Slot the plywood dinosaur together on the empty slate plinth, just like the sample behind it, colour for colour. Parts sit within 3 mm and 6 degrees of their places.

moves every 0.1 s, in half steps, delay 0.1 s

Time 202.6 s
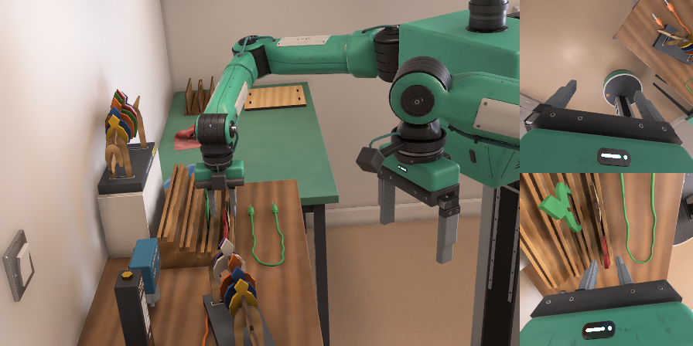C525 R467687591500600500600500500034e491616679 L546622446500600500455500589110e635587422

R502508500
hold
hold
R502498502
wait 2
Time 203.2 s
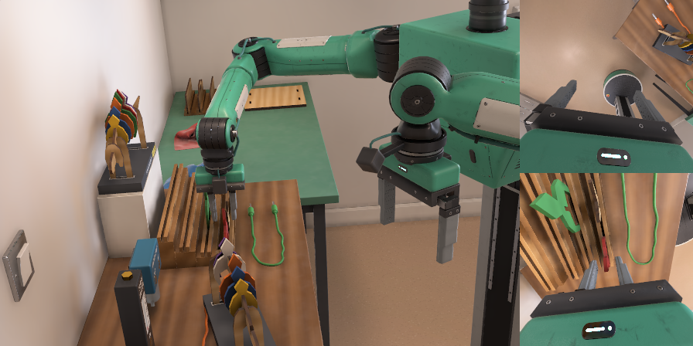C525 R467689591500600500600500500034e491617679 L546622446500600500455500589110e635587422

hold
R502498498
hold
hold
hold
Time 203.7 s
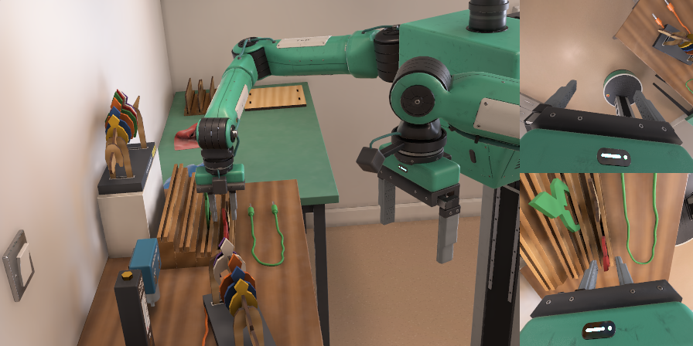C525 R467689590500600500600500500034e491617679 L546622446500600500455500589110e635587422

R502498500500500500466
hold
hold
hold
hold
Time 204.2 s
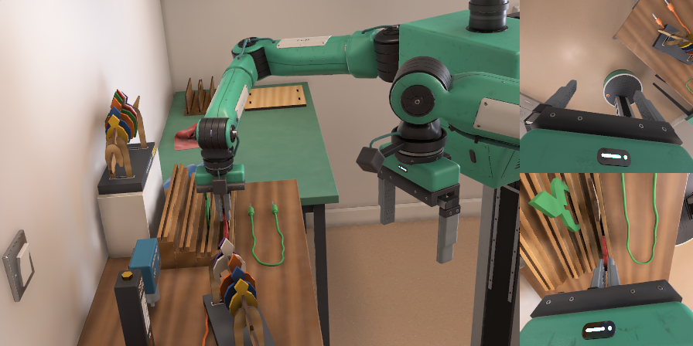C525 R467689590500600500600500500005e491617678 L546622446500600500455500589110e635587422

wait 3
R502480502e498486500
R502460498500498500500
R504438485500488500500
R507424471500478500500
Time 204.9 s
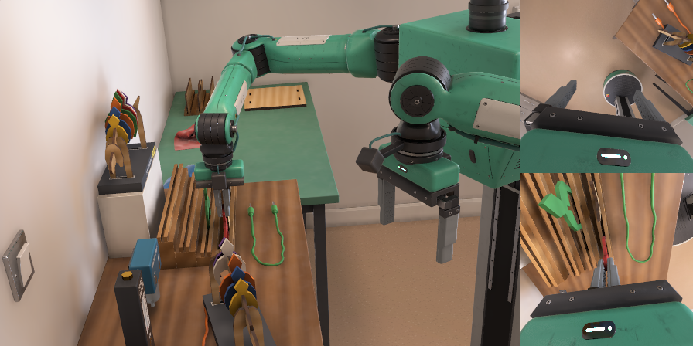C525 R467685590500600500600500500005e491615679 L546622446500600500455500589110e635587422

R507428459500470500500
R508438453500466500500
R508444451500464500500
R506450452500464500500
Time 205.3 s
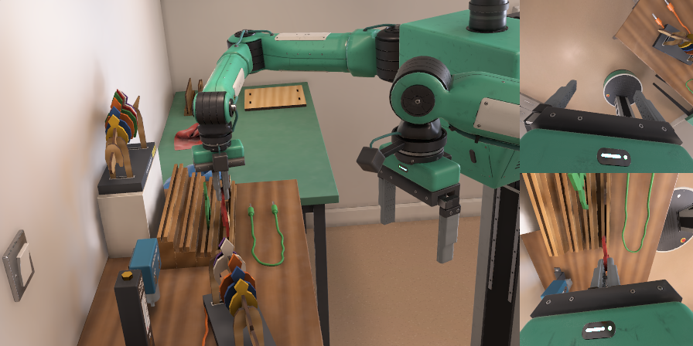C525 R468670581500600500598500522005e487610672 L546622446500600500455500589110e635587422

R508454453500464500500
R508456453500464500500
R508456451500464500500
R508460451500464500500e486476449
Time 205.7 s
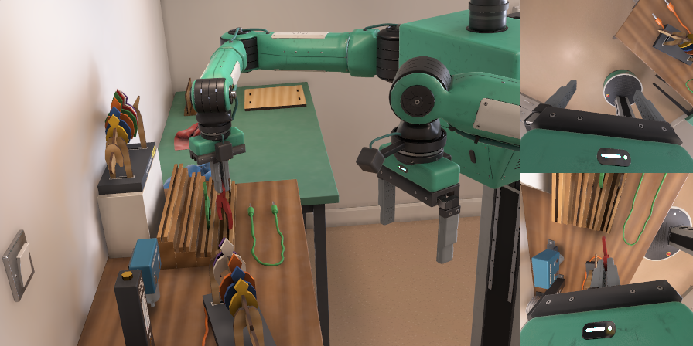C525 R469659570500600500588500548005e483606662 L546622446500600500455500589110e635587422

R508462451500464500500
R508464453500464500500
R508466453500464500500
R506468452500464500500
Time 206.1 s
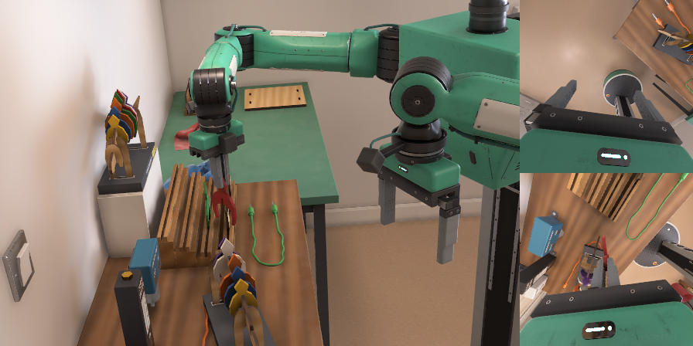C525 R470651559501600500571499571005e481602651 L546622446500600500455500589110e635587422

R506470452498464500500
R508472453498464502500
R508474453500466502500
R508476453500466500500
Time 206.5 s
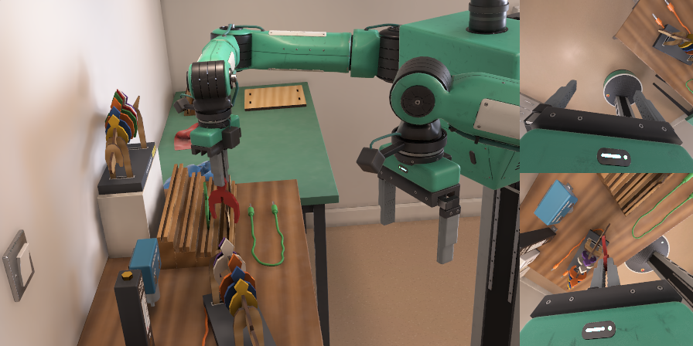C525 R472644548500600500548500588005e479599640 L546622446500600500455500589110e635587422

R508480453500464500500
R508482453500464500500
R508486453500464500500
R508490453498464500500
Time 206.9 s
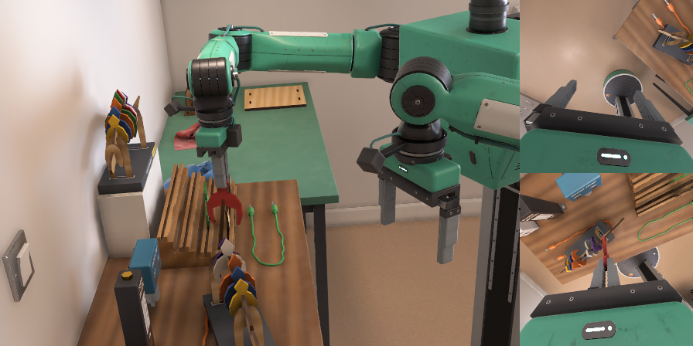C525 R473640536501600501523499597005e479597628 L546622446500600500455500589110e635587422

R505496454498464502500
R505506454500464502500
R507522455500466500500
R507536459500468500500
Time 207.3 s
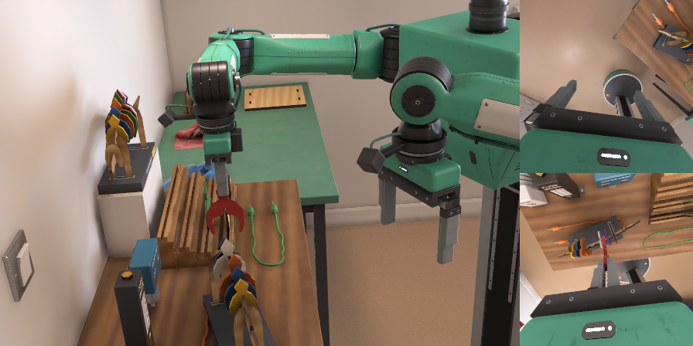C525 R474640525500600500494500600005e480597617 L546622446500600500455500589110e635587422

R505544470500476500500
R504542486498488500500
R503532496498494500500
R502524502
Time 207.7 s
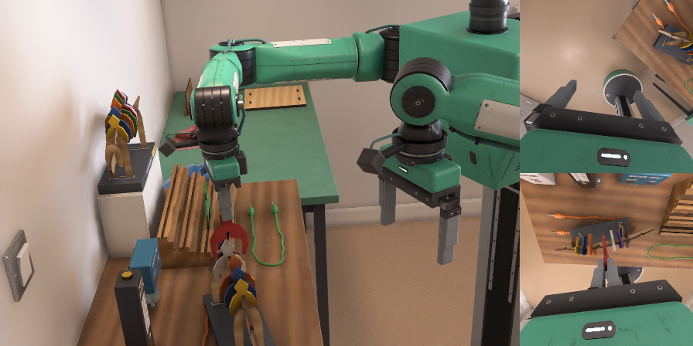C525 R475649518501600500476500597005e480601610 L546622445500600501455499589110e635587422

R502514502
R502508502
hold
hold
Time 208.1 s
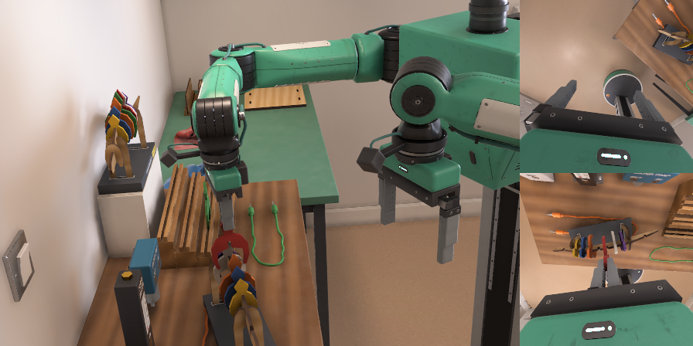C525 R475653517501600500475500597005e480603610 L546622446500600501455499589110e635587422

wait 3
R499498504
hold
R501498504
hold
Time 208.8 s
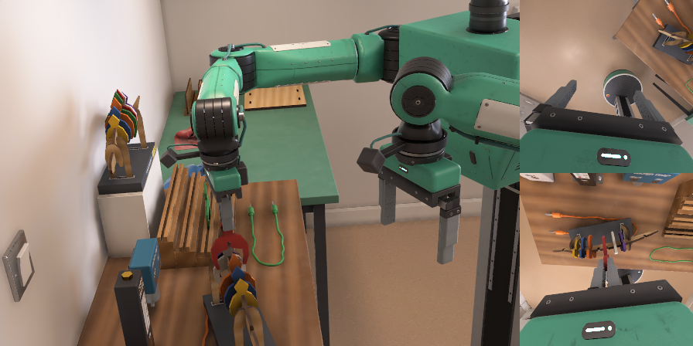C525 R475653518501600500476500597005e480604610 L546622446500600501455499589110e635587422

R501498504
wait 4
R502514502
R499530504
R499534504
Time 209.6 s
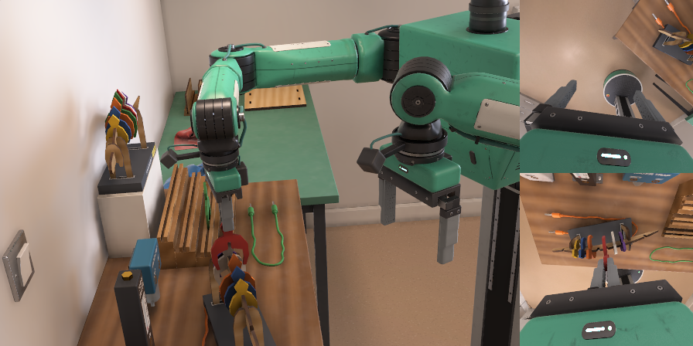C525 R475654518501600500476500597005e480604610 L546622446500600501455499589110e635587422

R499528504
R502524502
R502524502
R502524502
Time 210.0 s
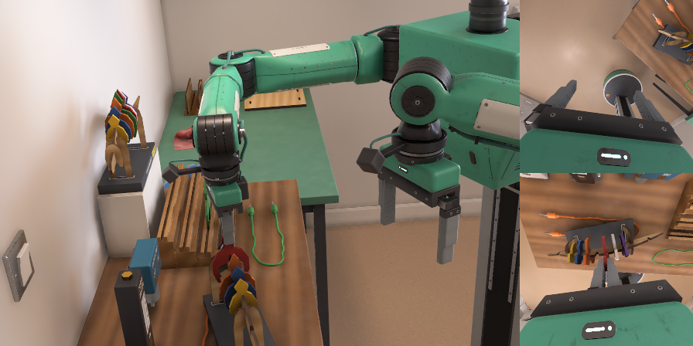C525 R475661518501600500476500597005e480608611 L546622446500600501455499589110e635587422

R501520504
R501516504
R502512502
R502506502
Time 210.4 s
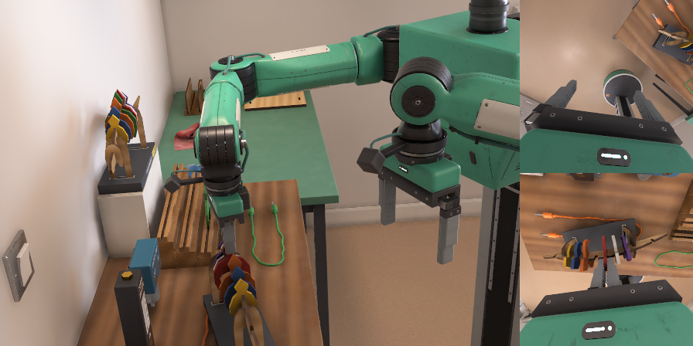C525 R475666518501600500476500597005e480610611 L546622446500600501455499589110e635587422

hold
hold
hold
R501500504500500500510
R501498504500500500508
